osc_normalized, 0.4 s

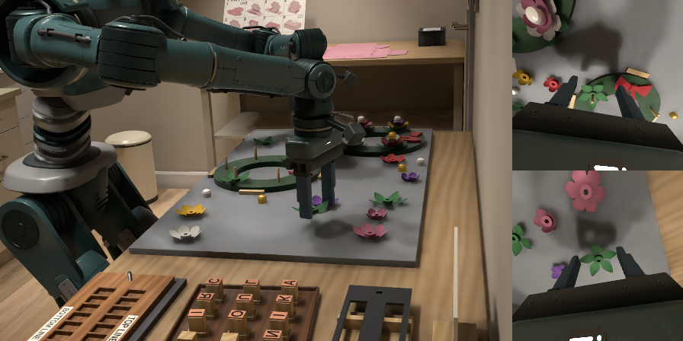R 508 -208 53, 0 0 -100, -33 -94 0, 66. L 440 142 64, 0 -1 -100, 4 -100 1, 71. Base. Camera 702 -1291 453, -25 92 -29, 97 24 -7

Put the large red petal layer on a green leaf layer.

[-0.220, 0.416, 0.126, 0.000, 0.000, 0.000, -0.20, 0.260, 0.030, 0.001, 0.010, -0.001, 0.446, -0.18, 0.000, 0.000, 0.000]
